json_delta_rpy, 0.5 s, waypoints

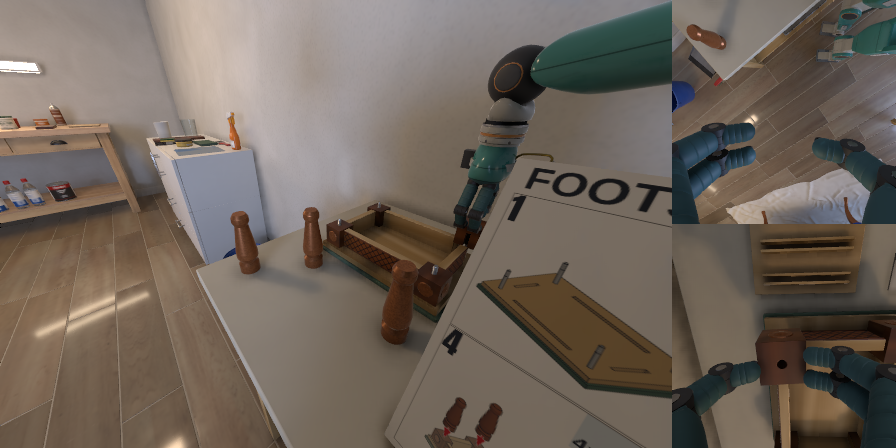R 579 -262 866, 3 -3 -100, -69 72 -5, 36, tips 0 -29 130, 12 24 132, -12 24 132. L 362 302 1105, 0 0 -100, -100 -4 0, 48, tips 0 33 130, 12 -32 131, -12 -32 130. Base. Head 0 28. Camera 200 0 1067, 88 0 -47, 0 -100 0

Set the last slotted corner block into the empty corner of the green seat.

{"right": {"position": {"x": -1.0, "y": -1.0, "z": -5.5}, "rotation": {"roll": 0.0, "pitch": 0.2, "yaw": 0.0}, "grip": 0.17, "thumb": {"thumb_x": 0.0, "thumb_y": 21.7, "thumb_z": -12.6}, "index": {"index_x": 0.0, "index_y": -18.8, "index_z": -9.9}, "middle": {"middle_x": 0.0, "middle_y": -18.8, "middle_z": -8.9}}, "left": {"position": {"x": 0.0, "y": 0.0, "z": -0.4}, "thumb": {"thumb_x": 0.0, "thumb_y": 0.2, "thumb_z": 0.0}, "index": {"index_x": 0.0, "index_y": -0.2, "index_z": 0.0}, "middle": {"middle_x": 0.0, "middle_y": -0.4, "middle_z": 0.8}}, "base": {"forward": -0.1, "left": 0.2, "turn_left": 0.0}}
